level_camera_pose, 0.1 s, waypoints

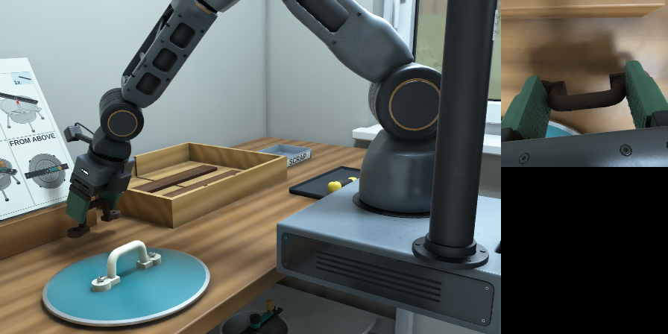R -289 298 885, -38 91 17, 43 1 90, 71. Base. Camera 368, 0 25 97, 100 1 0
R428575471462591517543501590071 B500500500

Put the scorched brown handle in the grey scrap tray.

R440558491462591518545501589061
